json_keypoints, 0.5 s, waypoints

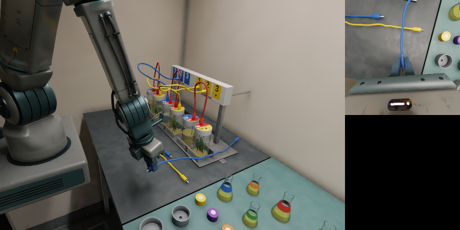R 347 -192 83, 28 5 -96, 23 -97 2, 12. Base. Camera 126 -614 495, 51 75 -43, 84 -54 6
{"arm": {"points": [313.4, -198.1, 197.9, 343.4, -176.7, 82.5, 350.9, -207.8, 83.1]}, "base": [0.0, 0.0, 0.000]}

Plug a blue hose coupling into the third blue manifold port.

{"arm": {"points": [312.7, -197.5, 198.0, 345.1, -181.9, 83.1, 349.8, -201.3, 83.5]}, "base": [-19.0, 0.3, -0.036]}
